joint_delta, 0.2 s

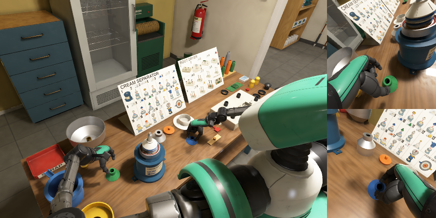R joints 91 42 -111 91 86 -23 20, 550 -70 757, -15 22 -96, 82 57 1, 16, tips 16 24 124, 15 66 126, 7 44 68, -10 40 61, -22 40 55. L joints 58 86 -69 94 123 -45 -38, 478 391 817, -13 -22 -97, -86 50 0, 37, tips 15 -11 125, 15 -82 125, 6 -43 74, -10 -40 66, -21 -39 59. Torso joints 220. Camera -80 401 1586, 70 -31 -64, -36 -93 6

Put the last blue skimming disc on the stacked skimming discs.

R502502500503499497502486t500504499i500493498m500500498r500501499l500501499 L500500500500500500500499t500499500i500500500m500500500r500500500l499500500
